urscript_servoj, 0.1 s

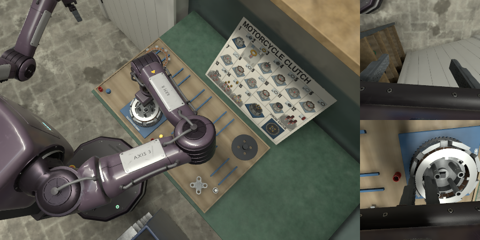R joints 91 34 -111 104 -69 -5 79, 436 -130 78, 0 0 -100, -98 18 0, 15. L joints 25 12 8 86 18 -114 -59, 545 370 127, 0 1 -100, 50 87 0, 110. Torso joints 829. Base. Camera 221 -412 1056, 21 15 -97, 60 -80 1
servoj([1.5797, 0.5984, -1.9425, 1.8170, -1.2059, -0.0859, 1.3816]) # right
rq_move(220) # right
servoj([0.4445, 0.2113, 0.1342, 1.5025, 0.3142, -1.9886, -1.0258]) # left
rq_move(0) # left
set_torso([0.829])
set_base([0.000, 0.000, 0.0000])

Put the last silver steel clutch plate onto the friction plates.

servoj([1.5784, 0.5980, -1.9430, 1.8134, -1.2054, -0.0850, 1.3791]) # right
rq_move(185) # right
set_base([0.000, 0.000, 0.0001])
